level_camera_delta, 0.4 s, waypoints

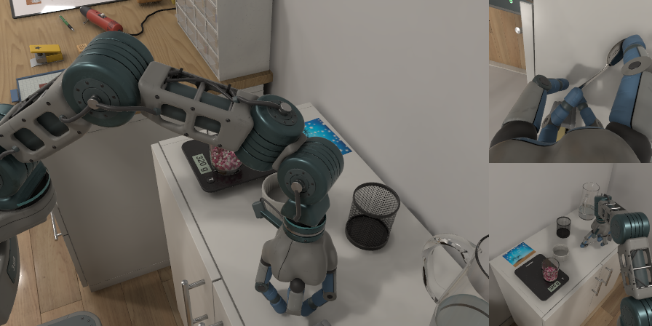R 83 683 404, -3 99 -17, 99 0 -14, 16, tips 0 -17 158, 112 0 146, 0 18 158, 14 0 133. Camera 709, 1 68 73, 100 -1 0

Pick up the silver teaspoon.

R500501500499500500487t500509498i500500501m500496500r500500500
